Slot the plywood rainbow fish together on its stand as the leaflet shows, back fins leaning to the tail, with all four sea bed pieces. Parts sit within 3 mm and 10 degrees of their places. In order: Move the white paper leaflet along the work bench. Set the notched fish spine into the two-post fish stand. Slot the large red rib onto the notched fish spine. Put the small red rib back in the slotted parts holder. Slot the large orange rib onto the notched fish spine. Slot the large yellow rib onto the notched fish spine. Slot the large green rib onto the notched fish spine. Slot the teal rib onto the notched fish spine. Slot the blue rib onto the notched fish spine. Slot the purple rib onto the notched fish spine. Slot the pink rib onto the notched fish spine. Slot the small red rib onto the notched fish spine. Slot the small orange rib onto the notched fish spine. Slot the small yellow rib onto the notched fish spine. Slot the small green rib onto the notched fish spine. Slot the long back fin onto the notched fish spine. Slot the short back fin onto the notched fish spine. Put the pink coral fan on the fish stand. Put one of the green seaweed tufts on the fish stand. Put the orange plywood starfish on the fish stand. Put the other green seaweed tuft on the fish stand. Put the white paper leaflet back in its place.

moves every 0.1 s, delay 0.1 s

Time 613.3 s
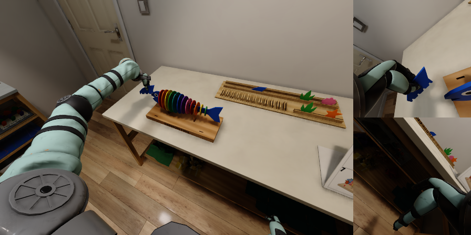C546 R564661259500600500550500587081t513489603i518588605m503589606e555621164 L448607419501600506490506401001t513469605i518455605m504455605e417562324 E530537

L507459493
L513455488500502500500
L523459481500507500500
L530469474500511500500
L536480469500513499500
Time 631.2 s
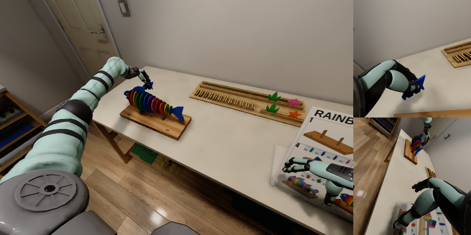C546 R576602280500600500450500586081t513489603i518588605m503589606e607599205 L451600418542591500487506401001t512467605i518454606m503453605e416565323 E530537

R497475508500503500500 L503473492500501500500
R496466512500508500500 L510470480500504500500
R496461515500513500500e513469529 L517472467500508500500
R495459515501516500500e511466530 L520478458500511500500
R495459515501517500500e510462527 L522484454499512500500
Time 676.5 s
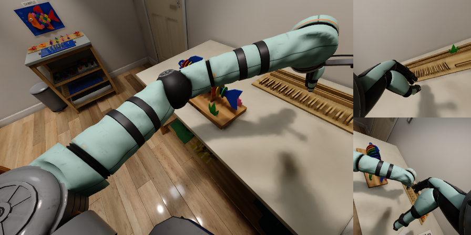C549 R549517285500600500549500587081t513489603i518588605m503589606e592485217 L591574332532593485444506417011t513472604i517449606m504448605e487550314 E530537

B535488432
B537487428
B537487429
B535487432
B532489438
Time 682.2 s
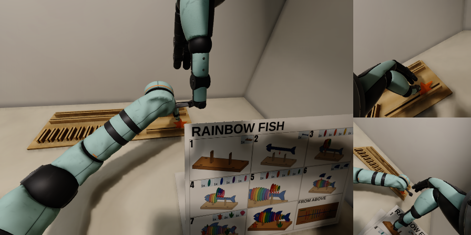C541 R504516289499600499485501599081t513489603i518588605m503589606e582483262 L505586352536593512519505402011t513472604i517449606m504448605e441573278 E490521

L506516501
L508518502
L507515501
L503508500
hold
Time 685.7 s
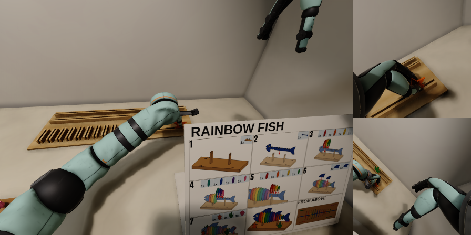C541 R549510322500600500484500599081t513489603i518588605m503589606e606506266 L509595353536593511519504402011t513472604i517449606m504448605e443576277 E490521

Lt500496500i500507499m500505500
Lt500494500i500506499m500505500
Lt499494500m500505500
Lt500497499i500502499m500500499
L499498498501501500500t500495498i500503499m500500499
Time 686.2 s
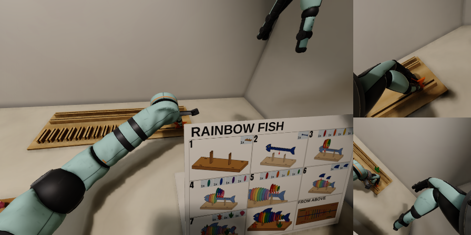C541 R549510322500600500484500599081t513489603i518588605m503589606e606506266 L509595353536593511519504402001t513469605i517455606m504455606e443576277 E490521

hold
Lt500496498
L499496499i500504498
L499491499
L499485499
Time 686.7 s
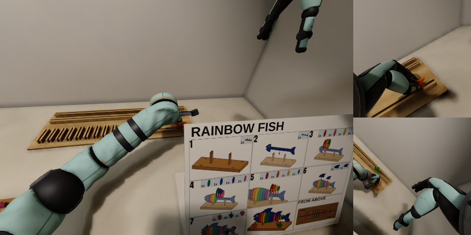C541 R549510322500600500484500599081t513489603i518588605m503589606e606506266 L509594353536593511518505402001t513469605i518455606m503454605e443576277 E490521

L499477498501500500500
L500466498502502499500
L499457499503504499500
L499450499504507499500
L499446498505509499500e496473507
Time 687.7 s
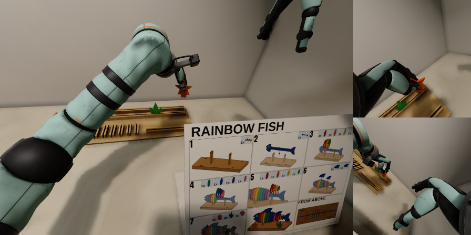C541 R549510322500600500484500599081t513489603i518588605m503589606e606506266 L509550353541590514497517402001t513469604i518456605m503454605e442555282 E490521

L499450498505509499500
L499461498
L499473498501502499500
L499486498
L499496499501500500500
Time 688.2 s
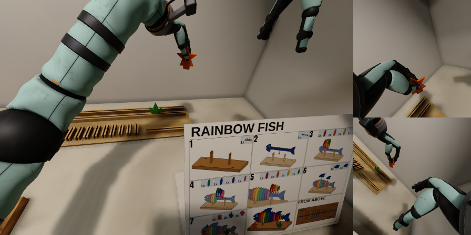C541 R549510322500600500484500599081t513489603i518588605m503589606e606506266 L509528353545588514485523404001t514469604i517455605m503454604e445540282 E490521

L499499499
hold
B500501502
B497507511
B492517526
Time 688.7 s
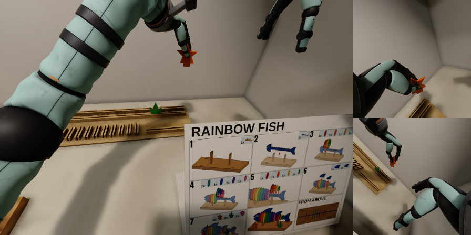C541 R549510322500600500484500599081t513489603i518588605m503589606e606506266 L509527353545588515484524404001t514469604i517455605m503454604e444540282 E490521

B487527542
B483534554
B480540562
B479543567
Lt500496499 B479542567
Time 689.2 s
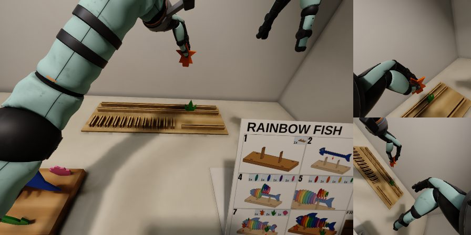C541 R548510321500600500484500599081t513489603i518588605m503589606e606505266 L508527353545588515485524404001t514469604i517455605m503454604e444540282 E490521

B481538562
B484533553
B488526541
B492516526
B497507512
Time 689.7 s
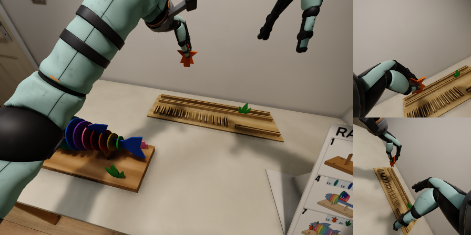C541 R549510322500600500484500599081t513489603i518588605m503589606e608506267 L509526353545588515485524404001t513469604i517455605m503454604e446540283 E490521

B504505511
B512510523
B518518540
B523525553
B526529562
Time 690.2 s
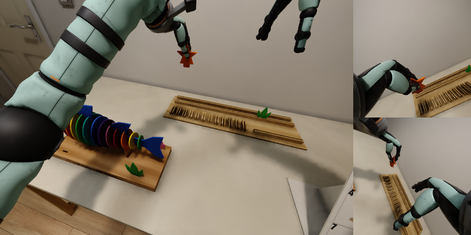C541 R548511323499600500484500599081t513489603i518588605m503589606e603506267 L508527354544589515484524404001t513468604i517455605m503454605e442540283 E490521

B528531567
B527531566
B525528561
B522524553
B517518540
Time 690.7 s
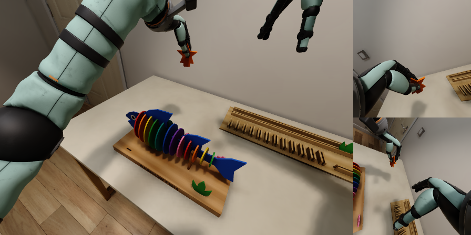C541 R549510322500600500484500599081t513489603i518588605m503589606e603505269 L509527353545588515485524404001t513468604i517455605m503454605e441539281 E490521

B510511524
hold
hold
hold
hold
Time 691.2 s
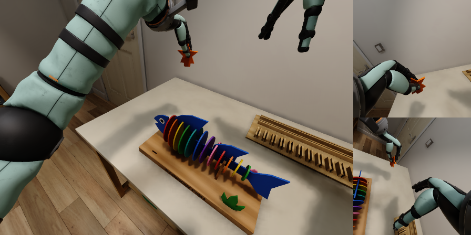C541 R549510321500600500484500599081t513489603i518588605m503589606e607505266 L509526353545588515484524404001t513468604i517455605m503454605e445539282 E490521

hold
hold
hold
hold
hold
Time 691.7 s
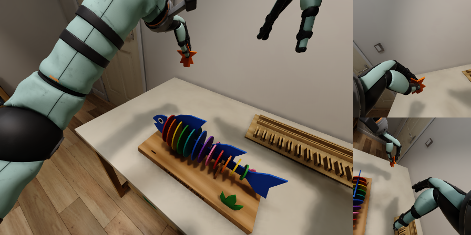C541 R549510322500600500484500599081t513489603i518588605m503589606e607505266 L509527353545588515485524404001t513468604i517455605m503454605e445540282 E490521

hold
L492507490501501500500
L485515480502503499500
L478522472503507499500
L474527466505511499500
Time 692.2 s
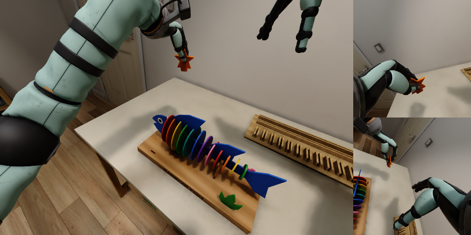C541 R548510322500600500484500599081t513489603i518588605m503589606e606506266 L506530349545588515483526405001t513468604i517455605m503454605e439546282 E490521

L472530464506514498500
L473530464505514498500
L473531464505514499500
L474533465506514499500
L477537469505514499500e478547471
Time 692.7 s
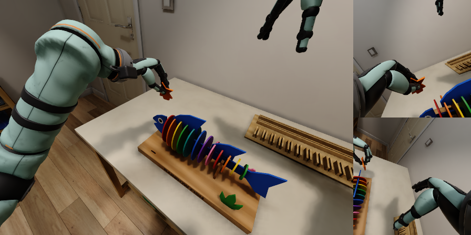C541 R549510322500600500484500599081t513489603i518588605m503589606e607506266 L492547331551585514463536415001t513468604i517455605m503454605e419571275 E490521

L480542474505512499500
L486546481503508499500
L491550487
L495551493e504537470
L498549497e509532473
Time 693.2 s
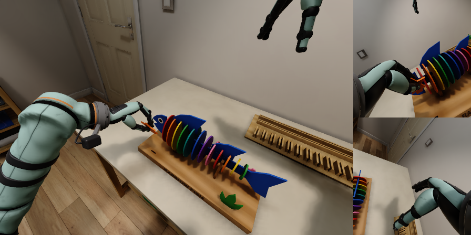C541 R549510322500600500484500599081t513489603i518588605m503589606e607506266 L483571319555583512450544425001t513468604i517455605m503454605e410595258 E490521

L500540499e508523479
L500527499e506515486
L500513499
hold
hold
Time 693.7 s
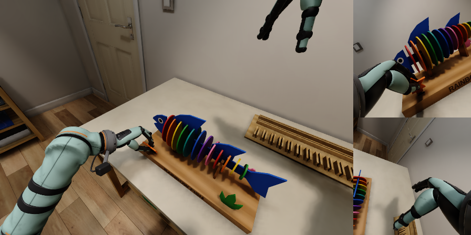C541 R549510322500600500484500599081t513489603i518588605m503589606e606506266 L483591319555583511450543425001t513468604i517455605m503454605e413607247 E490521

hold
L499499498
L498500497499500500500
L498500497
L498500497499501501500
L500499499494501505500
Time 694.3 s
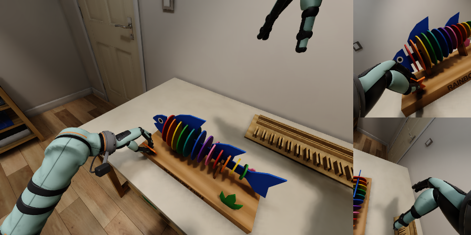C541 R549510322500600500484500599081t513489603i518588605m503589606e606506266 L482591318555583510450542425001t513468604i517455605m503454605e413607247 E490521

L503497503489500509500
L504496504488500509500
L503497504489500508500
L502498504490500508500
L502499503490499508500
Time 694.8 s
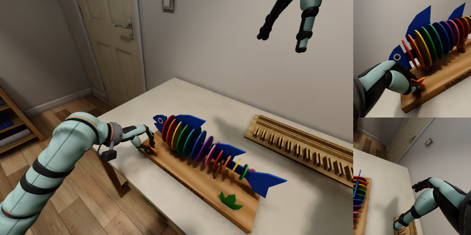C541 R549510322500600500484500599081t513489603i518588605m503589606e606506266 L483591319543590494445522420001t513469604i517455605m503454605e411597256 E490521

L504500504491500507500
L504501505492500506500
L503500503495500504500
hold
hold
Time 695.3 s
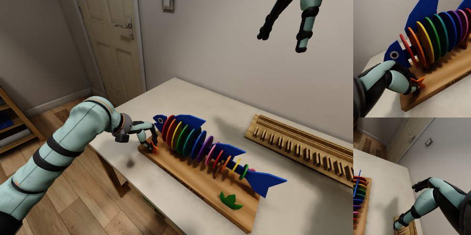C541 R549510322500600500484500599081t513489603i518588605m503589606e606506266 L485592321532593480444502418001t513469604i517455605m503454605e412588264 E490521

hold
L499501500
L500503500
L500503500499499501500
L500502499
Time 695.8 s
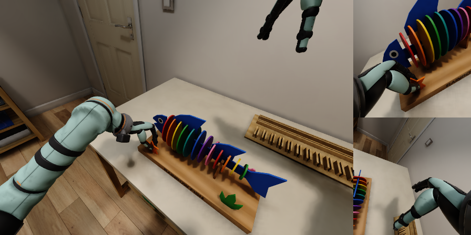C541 R549510322500600500484500599081t513489603i518588605m503589606e606506266 L485593321532593480444502417001t513469604i517455605m503454605e413588264 E490521

L500501499
hold
hold
hold
R500509499 Lt500498499i500501500
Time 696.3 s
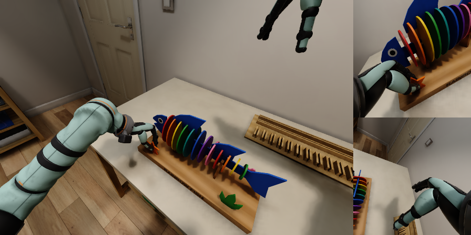C541 R549510322500600500484500599081t513489603i518588605m503589606e606506266 L485594322531593480444500417001t513469604i517455605m503454604e413588264 E490521

R500521498 Lt499500500i500501500m500501500
R500532498 Lt500501500i500499500m500499500
R500537498 L499498499t500502500i500498500m500498500
R500531498 L499497499t500502500i500497500m500497500
R500521498 L499494500t500503500i500497500m500497500
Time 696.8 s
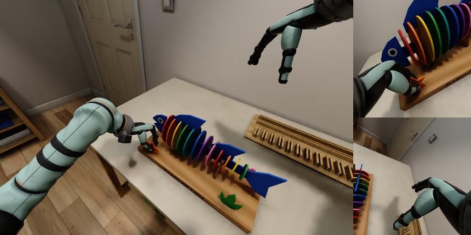C541 R549524322500600500484500599081t513489603i518588605m503589606e611511265 L485594322531593479444500417004t513470605i517454605m503453605e413588264 E490521

R500510498 L495484502t500502500i500496500
L489474504m500498500e498486507
L478474503m500498501
R499498499 L468479501500499500500
L458484499500495499500
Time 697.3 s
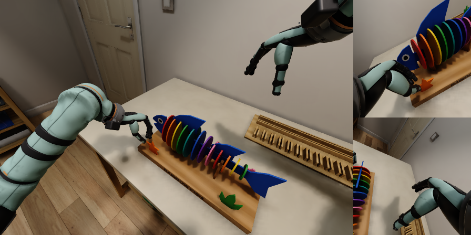C541 R549530322500600500484500599081t513489603i518588605m503589606e613514264 L478585324531593480444500417010t513472604i517450605m503449605e410583266 E490521

L451488497501491498500
L448491496501488498500e472502478
L448491496501487498500e474502477
L449490496501486498500e475499476
L450490496500486498500e477498476
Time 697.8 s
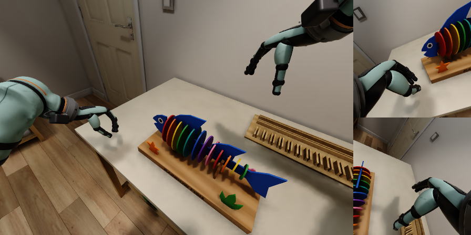C541 R549530322500600500484500599081t513489603i518588605m503589606e614514264 L454579323537592487460504409011t513472604i517449605m503449605e394581256 E490521

L449491496500486497500
L449491496501486498500
L449490496501486498500
L450491496501486498500e486497480
L450491496501486498500e489498482
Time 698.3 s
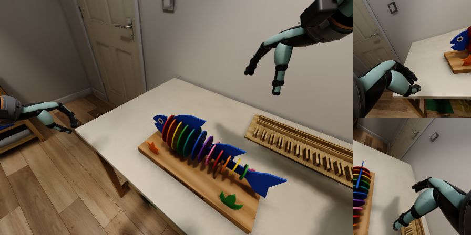C541 R549530322500600500484500599081t513489603i518588605m503589606e614514264 L423574322544590501489506401011t513472604i517449605m503449605e382578242 E490521

L450490496501486498500e490496483
L450490496501486498500e491495485
L450491496501485498500e492495487
L450491496501485498500e493494489
L451491496501486498500e495494491
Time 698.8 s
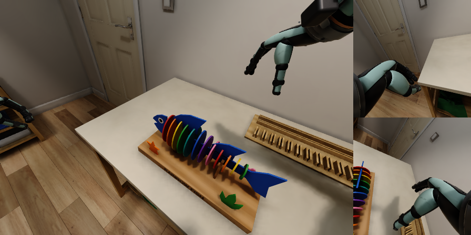C541 R549530322500600500484500599081t513489603i518588605m503589606e614514264 L395570321546587515517508402011t513472604i517449605m503449605e376576231 E490521

L451491496501486498500e496493494
L450491496500486498500e496492496
L450491497500485498500e497492499
L451491497501486498500
L452490497501488499500
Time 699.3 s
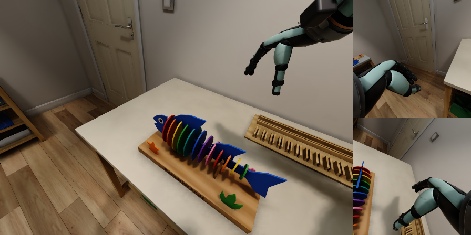C541 R549530322500600500484500599081t513489603i518588605m503589606e614514264 L366565320545585528543507410011t513472604i517449605m503449605e373572227 E490521

L454491497501491500500
L463493497500494500500
L475495498
L488496499
hold
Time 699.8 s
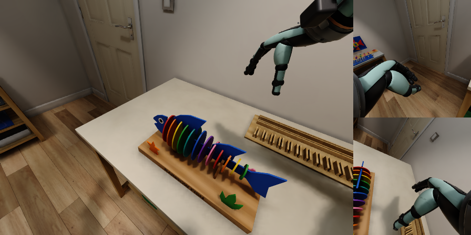C541 R549530322500600500484500599081t513489603i518588605m503589606e614514264 L347562319543584534553507415011t513472604i517449605m503449605e372565229 E490521

hold
hold
hold
hold
R502499500 L502498500
hold
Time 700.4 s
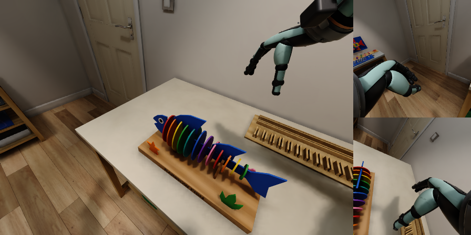C541 R549530322500600500484500599081t513489603i518588605m503589606e614514264 L346562319542584534553507415011t513472604i517449605m503449605e372565230 E490521

R502499499
hold
hold
R501497499
R501492497e499496501 L502492498501500500500e501494500
R501484496501500500500e499489500 L502482497e501481496
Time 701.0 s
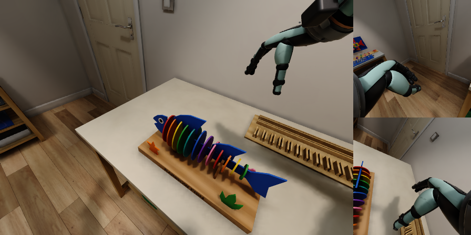C541 R550530322500600500484500599081t513489603i518588605m503589606e614514264 L346562319543584534553507415011t513472604i517449605m503449605e372565230 E490521

R501477496e498481498 L501474496e502470495
R502473496e497478499 L501472496501500500500e503467497
R501472498e496477499 L501471498e504467500
R500478500e497479499 L501477500e505472502
R501481501e498481499 L501482500e506476502
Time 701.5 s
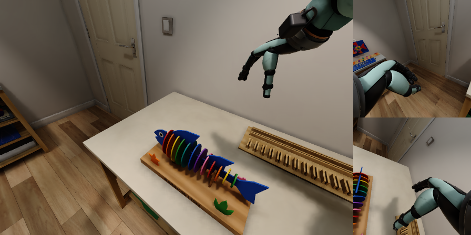C537 R548531329500600501484499599081t513489603i518588605m503589606e612517271 L345562326543583536553509416011t513472604i517449605m503449605e371563234 E490521

R501480501e498479498 L501480500e506474502
R501480499e498479497 L501479499e506473503
R501480499e498480498 L501480499e507474504
R500482501e497481499 L501482500e507474505
R500488502e498482499 L501487501499500501500e507477504
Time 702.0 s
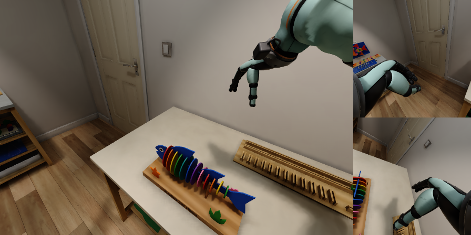C532 R546537339500600501484499599081t513489603i518588605m503589606e609523279 L343568335543583536553509416011t513472604i517449605m503449605e372566244 E490521

R501495502e498491501 Le506486504
R501499501499500500500 L501500500
hold
hold
L501495499500500500500
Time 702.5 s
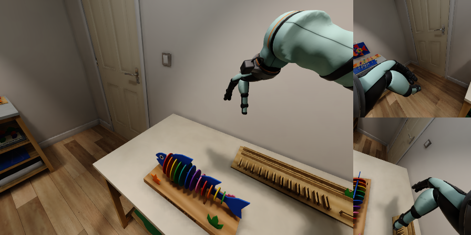C531 R545542344500600499484501599081t513489603i518588605m503589606e608525283 L342574339542584534553508416011t513472604i517449605m503449605e374567248 E490521

hold
B500499497
B499498489
B498495478
R503499499 B497493467
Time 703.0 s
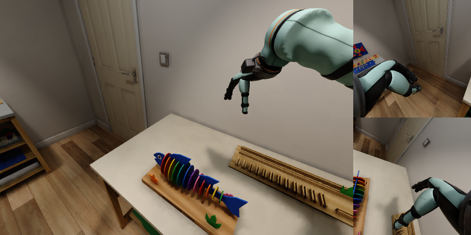C531 R545541344500600500484500599081t513489603i518588605m503589606e608524284 L342574339542584534553508416011t513472604i517449605m503449605e374566247 E490521

B495491456
B494489447
B494487440
B493485433
B493485428
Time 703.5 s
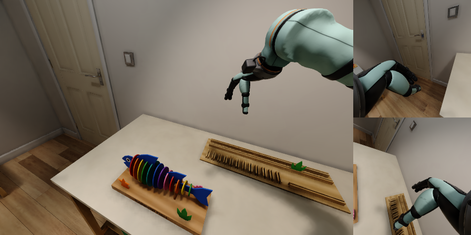C531 R546542344500600500484500599081t513489603i518588605m503589606e608525282 L342573339542584534553508416011t513472604i517449605m503449605e374566248 E490521

B492484425
B492484423
B492484423
B492484426
B492485429
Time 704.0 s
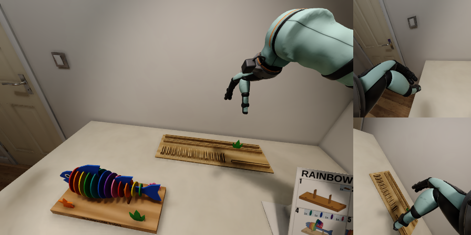C531 R545542344500600500484500599081t513489603i518588605m503589606e605524285 L342573339542584534553508416011t513472604i517449605m503449605e372566244 E490521

B493486434
B494487441
B495489449
B496491458
B497493468
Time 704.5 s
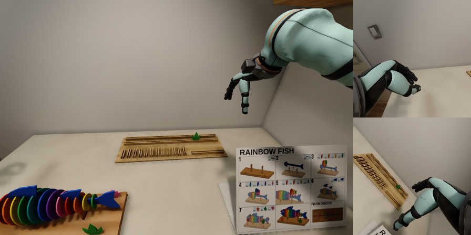C531 R545542344500600500484500599081t513489603i518588605m503589606e606524284 L342573339542584534553508416011t513472604i517449605m503449605e372566246 E490521

B498496478
B499498489
B500499494
B501497488
B502494477
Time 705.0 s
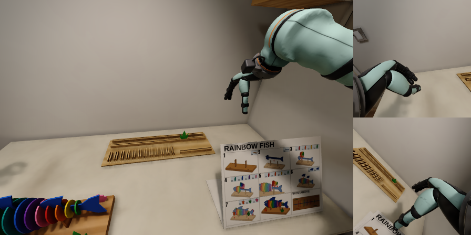C531 R545542344500600500484500599081t513489603i518588605m503589606e608525283 L342573339542584534553508416011t513472604i517449605m503449605e374566248 E490521

B503492466
B504490456
B505487446
B505485438
B505484432
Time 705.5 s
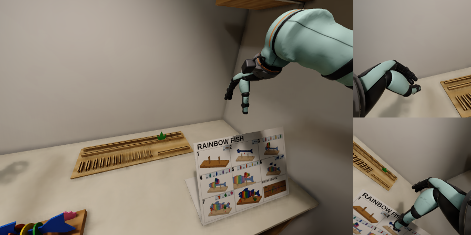C531 R546542344500600500484500599081t513489603i518588605m503589606e606525285 L342573339542584534553508416011t513472604i517449605m503449605e373566244 E490521

B506483428
B506483425
B506482423
L501498498 B506482423
B506483426
